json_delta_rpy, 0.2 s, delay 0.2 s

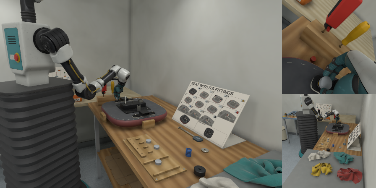R 530 -120 80, 0 0 -100, 50 87 0, 21, tips 14 29 124, 24 65 125, 7 65 125, -10 43 56, -22 42 51. Base. Camera -503 -1015 473, 81 53 -26, 55 -83 2

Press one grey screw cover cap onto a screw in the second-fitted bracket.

{"arm": {"position": {"x": 1.7, "y": 0.7, "z": -2.3}, "grip": 0.06}}
